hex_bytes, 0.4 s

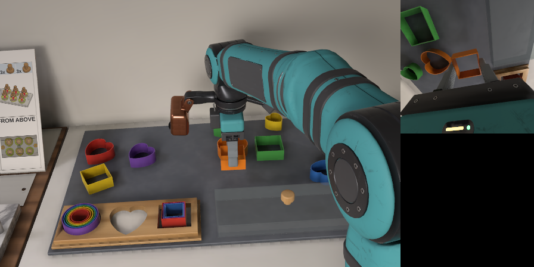R 35 648 858, 1 100 0, 0 0 -100, 53. Camera 734, -3 57 82, 100 6 0

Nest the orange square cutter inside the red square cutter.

420BDB81780D7FF7DE994
